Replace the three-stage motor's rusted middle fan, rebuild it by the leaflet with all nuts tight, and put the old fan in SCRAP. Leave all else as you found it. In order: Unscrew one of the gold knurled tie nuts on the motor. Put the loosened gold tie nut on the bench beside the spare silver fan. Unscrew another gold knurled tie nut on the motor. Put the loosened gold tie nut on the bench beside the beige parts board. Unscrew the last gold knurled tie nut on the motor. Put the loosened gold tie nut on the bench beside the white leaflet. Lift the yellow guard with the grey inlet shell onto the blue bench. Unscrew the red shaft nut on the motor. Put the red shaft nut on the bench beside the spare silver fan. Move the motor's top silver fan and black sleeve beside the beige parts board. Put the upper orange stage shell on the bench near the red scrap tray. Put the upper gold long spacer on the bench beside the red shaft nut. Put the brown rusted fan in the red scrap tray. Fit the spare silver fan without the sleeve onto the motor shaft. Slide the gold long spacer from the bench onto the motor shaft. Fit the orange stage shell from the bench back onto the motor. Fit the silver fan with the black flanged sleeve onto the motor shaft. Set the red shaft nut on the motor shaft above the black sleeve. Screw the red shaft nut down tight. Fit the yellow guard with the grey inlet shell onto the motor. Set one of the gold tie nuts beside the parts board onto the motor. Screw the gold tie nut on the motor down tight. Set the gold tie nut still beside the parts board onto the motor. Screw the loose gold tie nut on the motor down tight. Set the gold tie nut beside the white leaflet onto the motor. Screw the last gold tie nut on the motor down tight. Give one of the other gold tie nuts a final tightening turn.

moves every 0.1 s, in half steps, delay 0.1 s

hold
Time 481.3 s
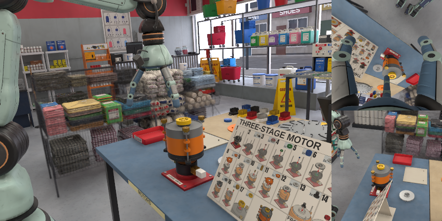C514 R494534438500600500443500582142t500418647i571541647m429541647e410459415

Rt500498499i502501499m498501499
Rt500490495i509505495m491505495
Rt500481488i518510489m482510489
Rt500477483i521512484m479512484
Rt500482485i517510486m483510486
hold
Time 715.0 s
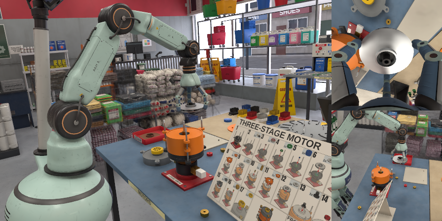C514 R523565541500600501585500553118t500431647i558534647m443533647e456469491

R475484401
R473488399
R473492399
R476496403
R480504417
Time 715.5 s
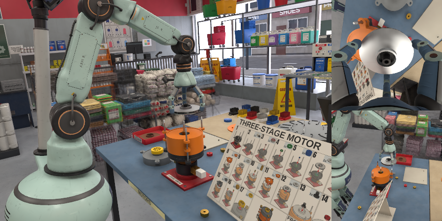C514 R517561516500600501585500553118t500431647i558534647m443533647e446463480

R483508435
R490512460
R495514481
R500510493
hold
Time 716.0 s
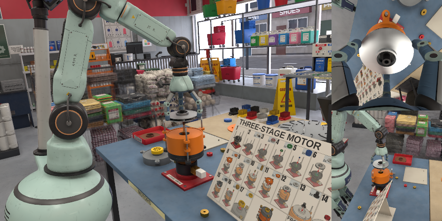C514 R513564501500600500585500553118t500431647i558534647m443533647e440460476

hold
R500500500t500512501i485490501m515491501
R500502500
R503508500
R504514499
R503518498
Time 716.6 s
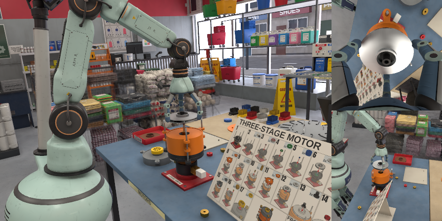C514 R513565501500600500585500553118t500431647i558534647m443532647e441460476

R502520499
R500530500
R500538500
R500538500
R500530500
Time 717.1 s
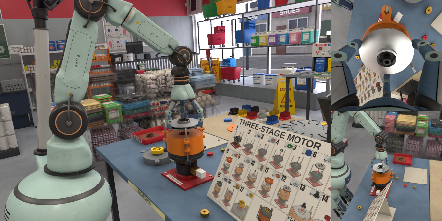C514 R514572501499600500585501553118t500432647i559534647m443533647e445462477

R499522498
R499516498t500509501i489492501m511493501
R500508500t500503501i496497501m504498501
Rt500499500i501500500m499500500
Rt500497500i502502500m497501500
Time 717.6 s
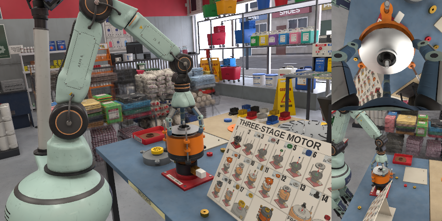C514 R514578501499600500585500553119t500431647i559534647m443533647e448463478

Rt500495500i504503500m496502500
Rt500491500i508505500m490506500
Rt500494500i505503500m492505500
Rm495503500
Rt500501500
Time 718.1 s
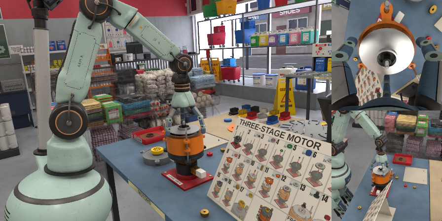C514 R514578501499600500585500553139t500422647i567539647m433539647e448463478

hold
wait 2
R500488500
R500472500
R499452498
R498440501
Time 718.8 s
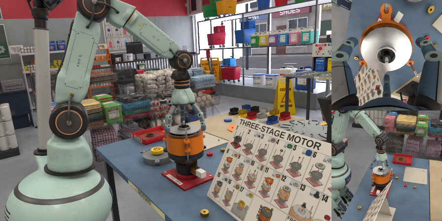C514 R514574501500600500585500553138t500423647i567539647m433539647e446462478

R502442506500496500500
R508456514500492500500t500506500i495497500m505497500
R524472537500482500500t500512500i489494500m510494500
R539486561500470500500i490494500m510494500
R550494578500458500500t500508500i490494500m510494500
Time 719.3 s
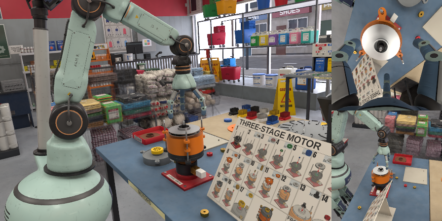C514 R517562507500600500579500561122t500431647i560534647m440535647e443461477

R554498587500452500500t500505500i490494500m510494500
R555502589502452499500t500504500i490494500m510494500
R555504589502450499500t500505500i490494500m510494500
R552514584502450499500t500507500i490494500m510494500
R548528579502452499500t500508500i490494500m510494500
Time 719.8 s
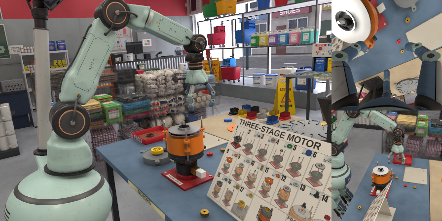C514 R531562530500600499544501590094t500440647i545526647m454526647e458470488

R542552568502452499500t500509500i490494500m510494500
R534576554502450499500t500509500i490494500m511494500
R525592539502450499500t500508500i489494500m511494500
R518598527502452499500t500511500i489494500m511494500
R512600519502452499500t500512500i495497500m505497500
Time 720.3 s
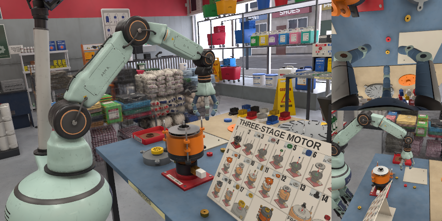C514 R541583546500600500494500600059t500455647i529517647m471517647e475486502

R508602514502452499500t500512500i495497500m505497500
R506602508502452499500t500513500
R504598505500456500500t500503499i494497499m506497499
R502586503500468500500t500505500i499500500m501499500
R502570503502480499500
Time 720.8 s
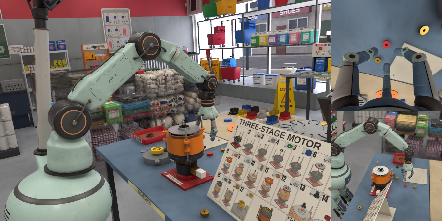C514 R543610549499600500455500589040t500469647i523513646m477513646e483499508

R500546500502490499500
R499528498i501500500
R500512500
hold
hold
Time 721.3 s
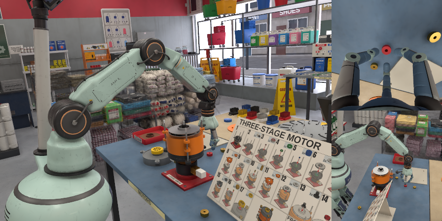C514 R543617549500600500451500587040t500472647i524514647m476514647e485503509

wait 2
R500510500
R500522500
R502534499
R503538500t500506500i496498500m505498500
R500532500
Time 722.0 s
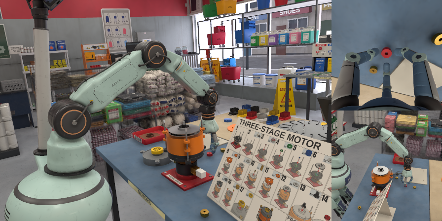C514 R543623549500600500451500587038t500473647i524514647m477513647e487507510

R500522500t500506500i496498500m505497500
R500510500t500506500i496497500m505497500
Rt500506500i496497500m505497500
Rt500506500i496497500m505497500
Rt500502499i499500499m502499499
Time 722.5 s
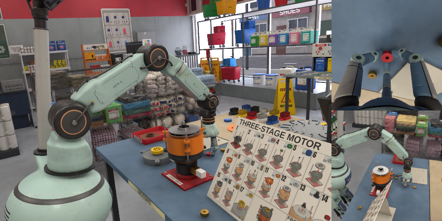C514 R543626549500600500451500587025t500481647i519511647m483510647e487508510

Rt500507496i491495496m509494495
Rt500513493i483491491m516490490
Rt500517491i479488488m521487487
hold
R500498500m520488488
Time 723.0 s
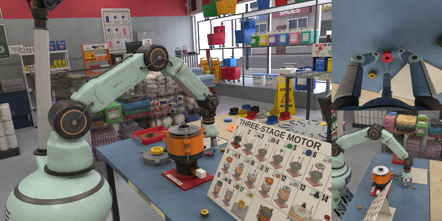C514 R543626549500600500451500587021t500483646i517510646m484510646e487508510

R500488500
R500472500500498500500
R499444498500494500500
R498420497500488500500
R495406494500480500500
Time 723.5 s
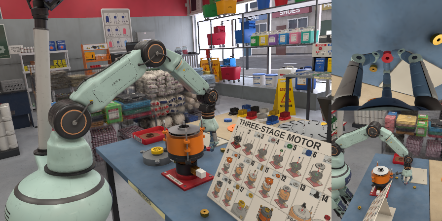C514 R543617549500600500448500585021t500483646i517510646m484510646e485504509

R493400490500472500500
R491398484498468501500
R489398479498466501500
R484400472500466500500
R476404465500466500500
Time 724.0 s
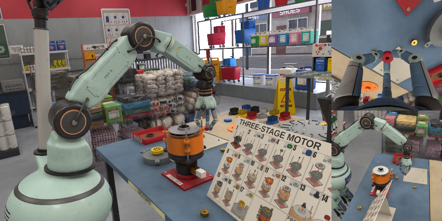C514 R540590545500600500426500568021t500483646i517510646m484510646e477489503

R472410456498466501500
R467418447498468501500
R460430438501468502500
R454440430501466502500
R450454422498466501500
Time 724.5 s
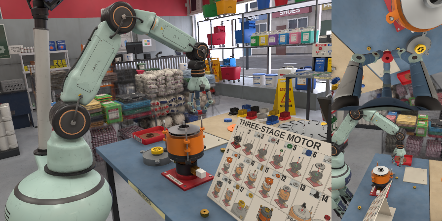C514 R531568530500600501409500541021t500483646i517510646m484510646e463473491

R450466418498468501500
R448478416498470501500
R447488417498470501500
R454500427498476501500
R463508442498486501500
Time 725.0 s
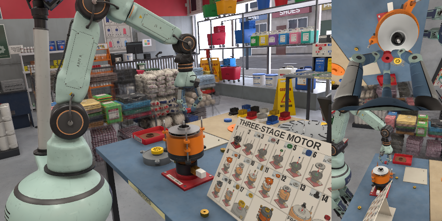C514 R517561508500600501401500513021t500483646i517510646m484510646e445462479

R478514464498494501500
R491516482
R498510494
hold
hold
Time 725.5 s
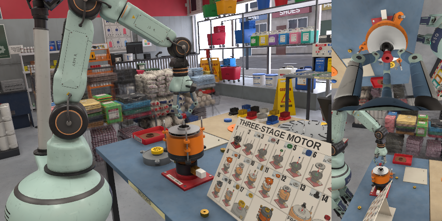C514 R513564501500600500400500509021t500483646i517510646m484510646e440460476

R501506502
R504512502
R503518500
R500520500
R500516500
R500514500500504500500
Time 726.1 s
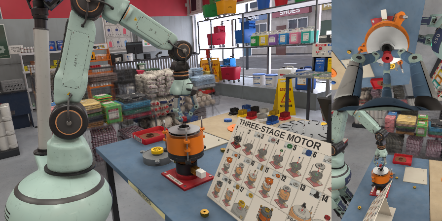C514 R513568501499600500400499509021t500483646i517510646m484510646e443461477

R500508500500530500500
R500502500499560498500t500515493
R500502497499588498500
R500502497500608500500
R500502497500616500500
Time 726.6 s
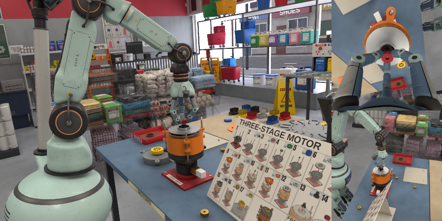C514 R514569501500600500418500558021t500483646i517510646m484510646e443461477

R500502497500618500500
R499502498500620500500
R499502498500618500500
R499502498500618500500
R499502498500618500500
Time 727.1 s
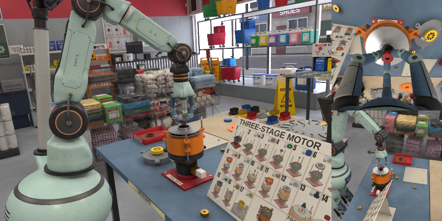C514 R513569501500600500515500599021t500483646i517510646m484510646e442461477

R499502498500620500500
R499502498501620502500
R497502500501618502500
R498502501498618501500
R498502501498620501500
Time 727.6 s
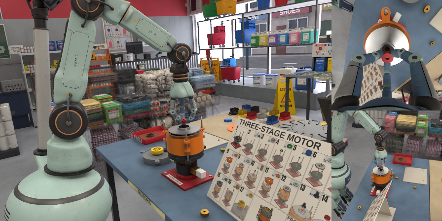C514 R513569501500600500596500529021t500483646i518510646m484510646e442461477

R500502500500618500500
R500502500500620500500
R500502500500616500500
R501502502500618500500i479490488m519487488
R501502502500620500500
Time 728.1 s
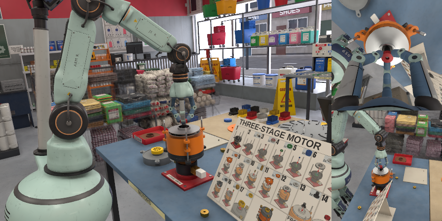C514 R513569501500600500576500435021t500482646i518509646m485510646e442461477

R501502502500620500500
R501502502500620500500
R501502502498618501500
R503502500498616501500t500512495i484492492m515491492
R502502499500600500500t500504499i494497498m505497498
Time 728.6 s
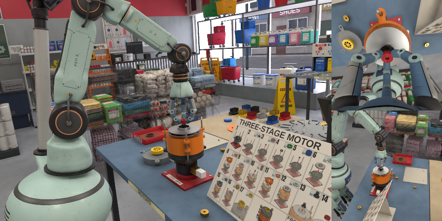C514 R513569501500600500464500407021t500482646i517510646m484509646e443461477

R502502499500572500500t500499500i501500500m499500500
R500502497500514500500t500497500i503501500m498501500
R500500497500454500500t500495500i504503500m496502500
R499500498500412500500t500494499i505504500m496503499
R500500500500392500500t500495500i502502501m496503500
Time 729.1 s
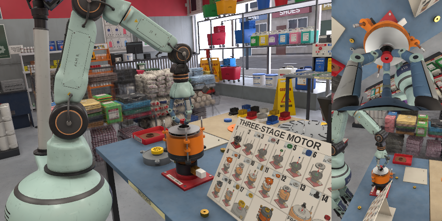C514 R513569501500600500450500413029t500478647i520511646m481511647e443461477

R500500500500384500500m498501500
R500500500502382499500t500499500
R500500500502380499500
R500500500500382500500t500501500
R500500500500382500500
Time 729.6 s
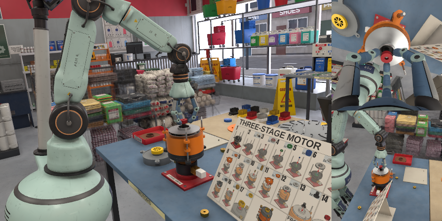C514 R513569501500600500555500417035t500474647i522513647m478513646e443461477

R500500500500382500500
R500500500500380500500
R500500500500382500500
R500500500500382500500
R500500500500382500500
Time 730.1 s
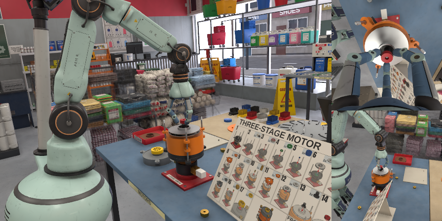C514 R513569501500600500600500502034t500475647i522513647m478513646e443461477

R500500500500380500500
R500500500500380500500
R500500500500382500500
R500500500500382500500
R500500500500382500500
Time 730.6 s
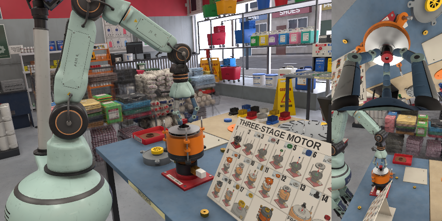C514 R513569501500600500542500591034t500475647i522513647m478513646e442461477

R500500500500380500500
R500500500500380500500
R500500500500380500500
R500500500500382500500
R500500500500384500500t500505500i495497500m504498500
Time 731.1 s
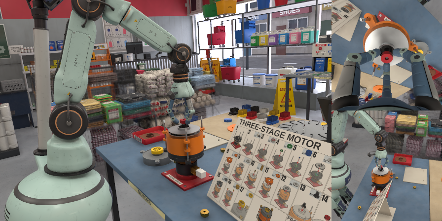C514 R513569501500600500428500570034t500475647i522513647m478513646e443461477

R500500500500402500500
R500500500500426500500t500505500i495497500m504498500
R500500500500458500500t500505500i495497499m504498500
Rt500501499i495497499m504498500
Rt500504498i494496497m505497498
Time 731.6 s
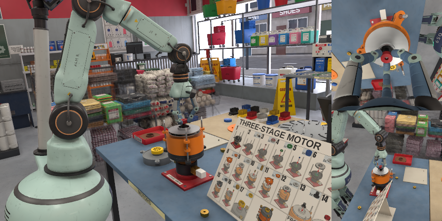C514 R513569501500600500400500508025t500480647i517510647m481511647e443461477

Rt500510495i487492493m512493493
R500500500500506500500t500516493i481488488m519490489
R500500500500530500500t500517492i480488487m520490488
R500500500500560500500m519490489
R500498500500588500500i480489488m518489489
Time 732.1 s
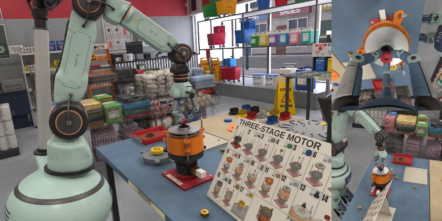C514 R513569501500600500403500524021t500481646i516509646m484510646e443461477

R500498500500608500500
R500500500500618500500
R500498500500618500500
R500498500500620500500
R500500500500620500500
